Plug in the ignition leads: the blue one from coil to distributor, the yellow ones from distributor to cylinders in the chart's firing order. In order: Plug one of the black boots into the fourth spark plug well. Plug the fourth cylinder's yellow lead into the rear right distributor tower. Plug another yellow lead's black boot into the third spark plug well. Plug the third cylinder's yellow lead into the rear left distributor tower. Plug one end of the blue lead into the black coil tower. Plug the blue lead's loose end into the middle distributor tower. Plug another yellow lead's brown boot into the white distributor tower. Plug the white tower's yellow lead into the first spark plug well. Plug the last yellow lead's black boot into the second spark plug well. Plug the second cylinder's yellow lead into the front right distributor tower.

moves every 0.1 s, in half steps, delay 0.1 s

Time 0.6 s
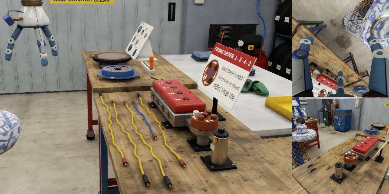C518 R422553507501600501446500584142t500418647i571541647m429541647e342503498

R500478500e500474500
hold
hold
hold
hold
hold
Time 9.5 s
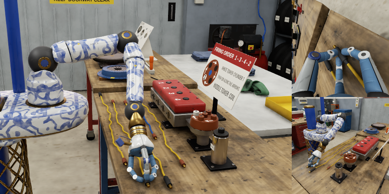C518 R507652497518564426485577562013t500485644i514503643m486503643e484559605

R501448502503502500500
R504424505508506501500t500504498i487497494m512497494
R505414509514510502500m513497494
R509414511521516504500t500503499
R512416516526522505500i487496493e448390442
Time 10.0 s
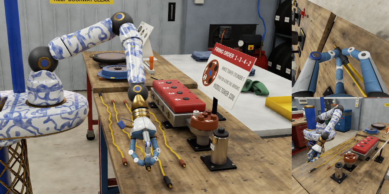C518 R508635499513570430488571569012t500488643i514505644m486504644e479540601

R512418516529522505500
R513420517529522505500t500502499
R512420516529524505500
R511422517528524504500
R509428521528524501500i486496493
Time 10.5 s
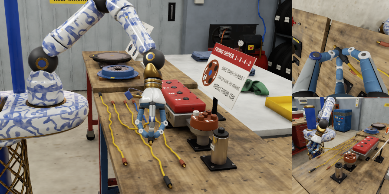C518 R511613504497587450502550586012t500487643i514505644m487505644e466516587

R506436524527526499500m513497493
R501442524525528496500
R500450526525530493500
R496456528524530492500e487488490
R495464529520530490500i486497493m514497493
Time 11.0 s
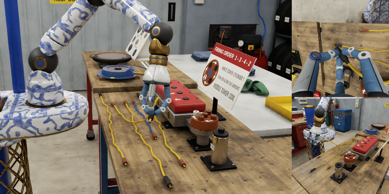C518 R511598510491595471524530592012t500487643i514505644m487505644e459510579

R490472530517530489500
R488476530516530488500
R486478531515532486500t500501500
R487478533515532486500
R486480531515530486500i485497493
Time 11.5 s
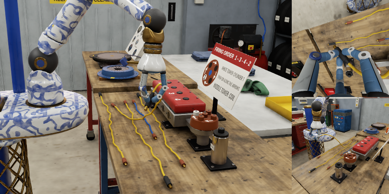C518 R509589520498599490555510583012t500487643i514505644m487505644e452505579

R486480531515530486500
R486480531515530486500i485497492
R486480531516530488500
R486480531516530488500
R489480529513530487500
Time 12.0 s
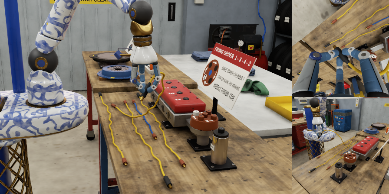C518 R505583529510599502577491564012t500487643i514505644m487505644e441498580

R492488516508518491500
R496496505i484497492
hold
R500498500501500502500
R500498500
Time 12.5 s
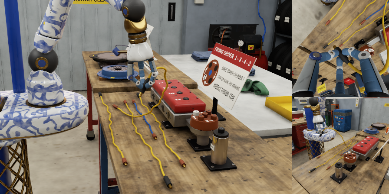C518 R504581533516599506582484554012t500487643i514505644m487505644e435495580

Rt500501500
hold
R496498505503504498500i484498492m515497493
R492490519507516492500
R490482530510528487500
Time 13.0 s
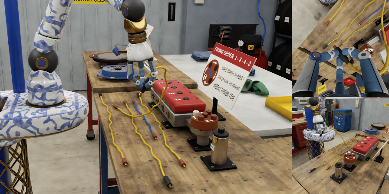C518 R504581533516598507583483553012t500487644i514505644m487505644e435495580

R491484540512532486500m515497492
R495488546512532486500
R502492552509532485500
R505494559506532485500i483498491
R510498565505532486500
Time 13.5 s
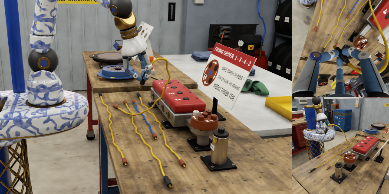C518 R503577546533594508592466522012t500487644i514505644m487505644e418491579

R517504571503534488500t501500500
R522508577502534486500
R525510584499534486500
R528514589499534486500
R533516591500534487500
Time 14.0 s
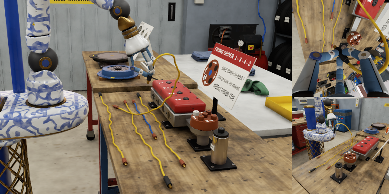C518 R509579567545589496589455492012t500487644i514505644m487505644e407490577

R535518591499534488500
R540520591499532488500
R544520590499528488500
R549522586498524491500
R552524584499522493500
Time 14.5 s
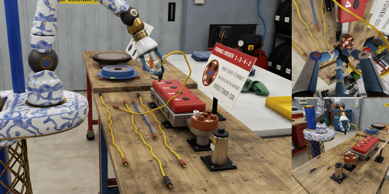C518 R521585592550584480578446469012t500487644i514505644m487505644e419491587

R557524580499518493500
R559526576498512494500e562536574
R562526574499510496500
R565526574499508496500
R562530564499508496500
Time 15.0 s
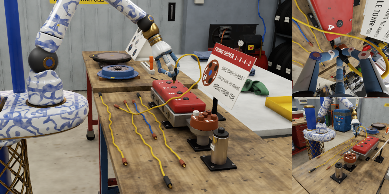C518 R537592614550582471571442459012t500487644i514505644m487505644e437500606

R554540544500506497500i482498491m516498492
R547548522
R534548502
R520538490499500498500i483498491
R508518491
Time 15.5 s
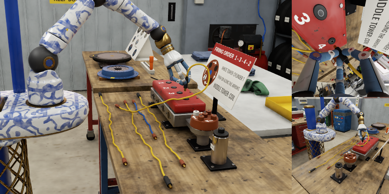C518 R550604622549581469569442457012t500487644i514505644m487505644e451513617

hold
hold
hold
Rt500499501
hold
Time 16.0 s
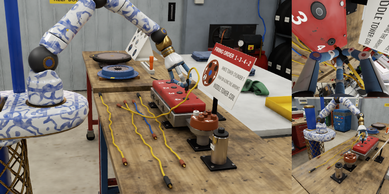C518 R550606621550581468568441457012t500487644i514506644m486504644e452514617

Ri484496491
R500500500
R500504500496500498500
R500508500492500496500t500501500i484495491m517500492
R498510501489500496500
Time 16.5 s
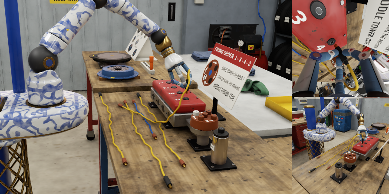C518 R550606621550580467568440458013t500486644i513507644m486504644e452515618

R498510501489500496500
R498512501490500497500i485495491
R498512501490500497500
R500514500493500498500
R499516498i484494491
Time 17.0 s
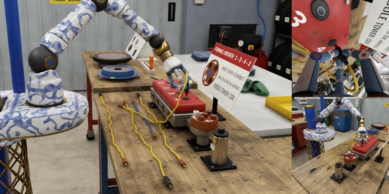C518 R550610621553575460566434464012t500486645i514506644m486504644e452518624

R499514498497500500500m518501492
R500512500
hold
Ri486495492m517500492
hold
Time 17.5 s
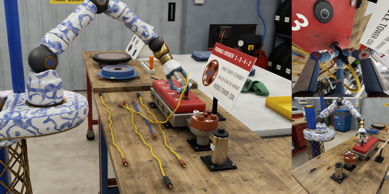C518 R550612621553574459566433465012t500487644i514506644m487505644e453521626

Ri485495492
Ri483494491
Ri483493490m517499491
R500504500t500504498i479492487m521497488
Ri479491487
R502506499m521497488
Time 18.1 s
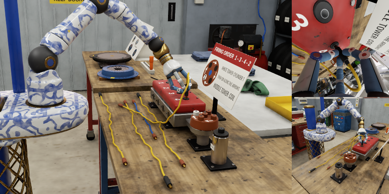C518 R550612621553574459566433465012t500487644i514506643m487505643e453521626

R502510499
R503510500498500504500
R504512502495500506500t500502499i480492488
R502512499501500502500
R497512492512500496500
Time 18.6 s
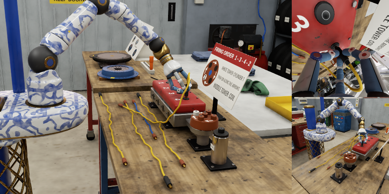C518 R550613622552574457567434466011t500488643i514506643m488506643e454522626

R499508493512500499500i479492487
R503506498503500508500i480492488
R503508500496500505500
R498508501492500496500i479492488
R497508502492500493500m521496488
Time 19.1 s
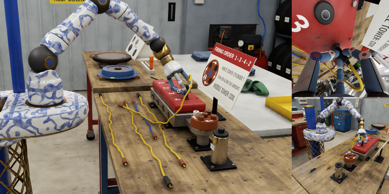C518 R550614621551576461567436463011t500488643i515506643m488506643e454521625

hold
Ri479492487
Rt501501500i479492488
hold
hold
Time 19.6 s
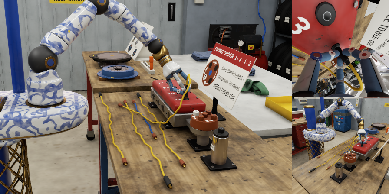C518 R550614621554573458565432465011t500488643i514506643m488506643e452522627

R500504500i485494492m514495492
R500500500501500502500t500501500i495498498m505499498
R502494499506500508500t500499500i501500500m500501500
R505488496511500517500t500499500i501501500m499501500
R508482494516500521500t500498500m500501500
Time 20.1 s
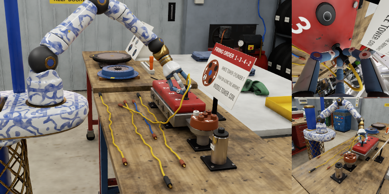C518 R550614622552575460567435464013t500488644i516506644m486506644e453521626

R506480495516500521500i500501500
R506480498516500521500
R508482497517500522500m501501499
R509482495517500522500
R506482495516500521500
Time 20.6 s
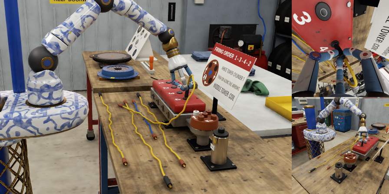C518 R551609621535589472578455456016t500486644i516507644m485507644e460518612

R505484496515500519500i499499500m501500500
R505486496513500517500t500498500m500500501
R506492498509500511500t500496501i500501501m499501502
R502498499t500495502i502503502m497502502
Rt500495502m496503502
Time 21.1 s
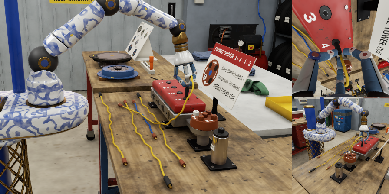C518 R552605620521596483583473451016t500485644i516507644m486507644e466521605

Rt500499502i500502502m499501502
Rt500503501i497499501m502500501
Rm503499501
Rt500505500i496497500m504498500
Rt500505500i496497500m504497500
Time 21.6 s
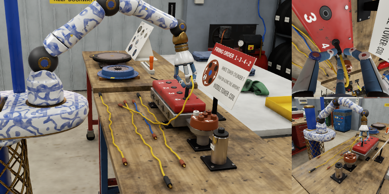C518 R552605620521597484583474451019t500483647i515509647m485509647e466521605

Rt500505500i496498500m505497500
Rt500504500i496498500m504497500
Rt500511494i486492492m514492492
Rt500517490i479488486m522487485
Rt500513493i485492490m516490489
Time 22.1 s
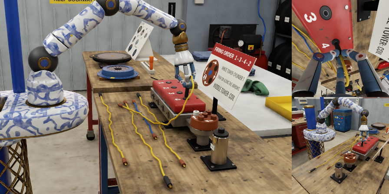C518 R552605620521597484583474451006t500489646i509505646m490506647e466521604

R500500500t500513494i485491490m517490489
R495508504t500514493i483491489m519489488
R492518506i484491489m518489488
R495528504i483490488m519488487
R498538501t500514492i482490488
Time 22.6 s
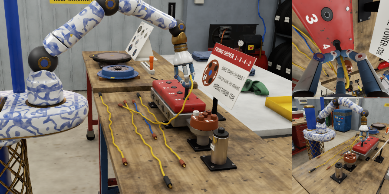C518 R551606621521596484583474451004t500491646i508504645m490507646e465520605

R500548500t500514492i481489487m521486486
R502548499t500515492i480488486m522485485
R500548500t500518490i476485482m526482481
R498548501t500520487i473483478m529480477
R500548497i472482477m530478476
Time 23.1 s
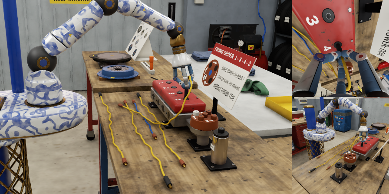C518 R551608621522596484583473451004t500494644i508506645m490510645e466520605

R502548493
R507546492t500520487
R511546494t500520486i471481476m530478475
R510548500
R510548503
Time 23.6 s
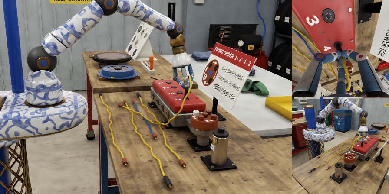C518 R551608621522596485583473451004t500494644i508506644m490510645e466521605

R508548504t500522485i470481474m532477473
Rt500523484i469480472m533477471
Rt500524483i468480471m534476470
hold
R508544501
R506532501
R503518500
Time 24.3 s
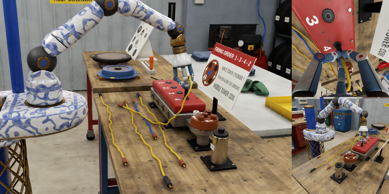C518 R551608621522596484583473451003t500494644i508506644m491510645e466521606

R500504500
R500494500
R498492501t500524483i470482473m533478471
Rt500523484i471483474m532479472
Rt500515490i479488483m524484482
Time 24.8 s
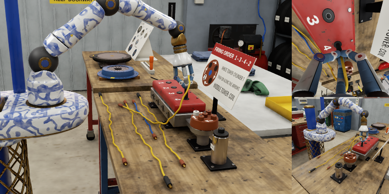C518 R551607621520597484583474451003t500493645i507504645m490508646e465521605

Rt500498498i497499496m506494495
Rt500486501i511507501m492502500
Rt500484502i513509502m490505501
R497498500i513510503m489505501
Rt500495501i506504502m494503501
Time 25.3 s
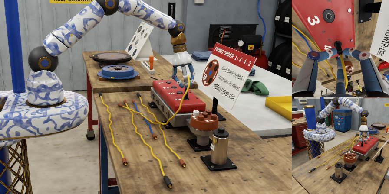C518 R551606622521597484583474451019t500481645i515508645m485509646e465520605

Rm498501500
Rt500501500i499499500
Rm501500500
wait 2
R487482510
R473462521
R459446529
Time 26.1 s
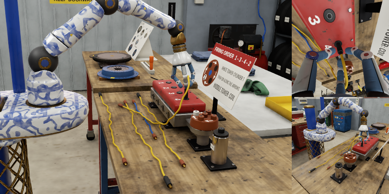C518 R550605622520597484583474451030t500477646i520511647m480512647e464519605

R448438535502502503500
R434446533507504509500
R422458527514506515500
R413470522517508519500
R408478518521510524500
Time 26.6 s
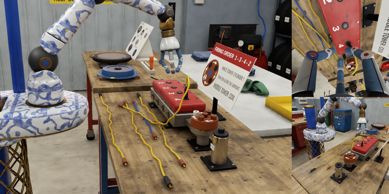C518 R533591631515598489583481448030t500477646i520511647m480512647e453508604

R408484518522512526500
R412488520522512526500
R416498525524512527500
R422510527525512529500e492490476
R433524534524512527500e504498482
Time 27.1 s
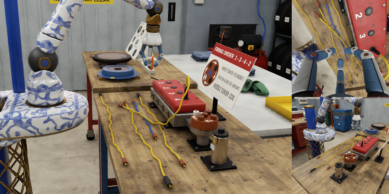C518 R508587638493599510579511439030t500477646i520511647m480512647e443500597

R442536540524512527500
R451550545524510527500
R460562549524510527500
R468570553524512524500
R476576554523512523500
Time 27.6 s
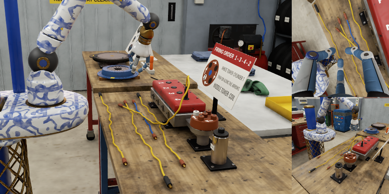C518 R492598650472590532566543438030t500477646i520511647m480512646e447503595

R477580556523510523500
R478580557523510523500
R477578556523512523500
R479578552522512521500
R485580539518508517500
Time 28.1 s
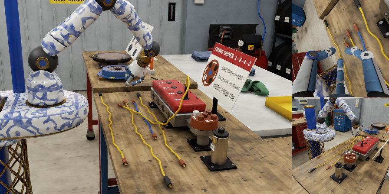C518 R485619666458574553548568444030t500477646i520511647m480512646e465517598

R490580526511506511500
R494568512
R498552504503502500500
R499530498
R500510497
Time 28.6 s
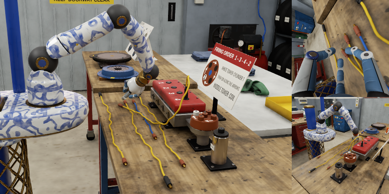C518 R483638673454564561539577449030t500477646i520511647m480512646e477533599

hold
hold
R484512502500504500500
R468524504500508500500
R468530504500508500500
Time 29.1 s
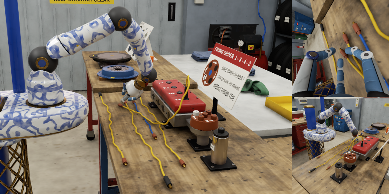C518 R480641673455564562537577448030t500477646i520511647m480512646e477534599

R474532502
R486532501500502500500
R494528502
R497526500
R497524500i501503501
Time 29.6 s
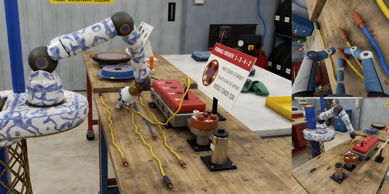C518 R476649674457564564536577447028t500477646i519508645m480511646e480539598

R497520502
Ri501510503m499505502
Ri501514503m498506502
Ri502516504m498507503
R495510504t500502500i499512503m501507502
R498508504t500502499i497508501m503505500
R498508504t500506498i492504499m507502498
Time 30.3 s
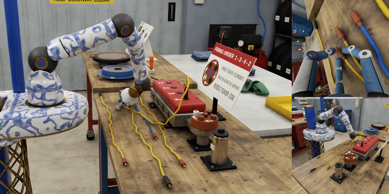C518 R476650673458564564536576447025t500478646i519503644m481505645e481541598

Rt500510496i488501496m513498495
R497506502t500511495i486500495m514496494
Rt500508496i488501496m512497495
hold
Rt500506498
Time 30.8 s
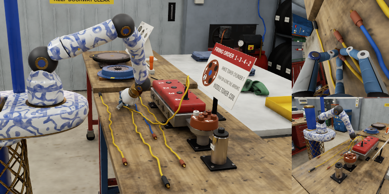C518 R476651674458564564536577447011t500486643i513500642m487504643e481541598

hold
hold
Ri488501496m512496495
R498500501t500506497
R497484500
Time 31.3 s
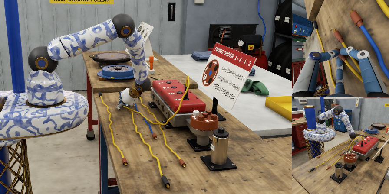C518 R476651674458564564536577447011t500487643i513500642m487504643e481541598

R492470496
R476476486i487499495m513495494
R467492477t500504499
R474510482
R485522491i488497495
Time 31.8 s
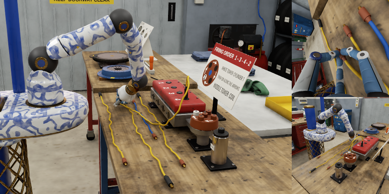C518 R472647671457564564536577447009t500490642i513501643m487505644e479536595

R495516496t500499500i493500497m508497496
Rt500492503i501504501m500502500
Rt500488504i507508503m494506502
R500500500t500489503i508508502m493506502
Ri506509502m494505502
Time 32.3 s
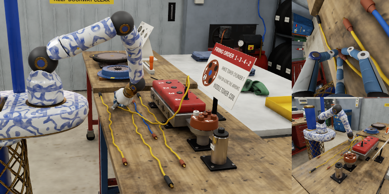C518 R470650670457564564536577447014t500485644i515503645m486507645e480538594

Ri502504500m496503501
Ri500504501
Rm497503501
Ri500504501
hold
Ri501505501m497504501
hold
R500500500
R502486499i501506501
R503472498
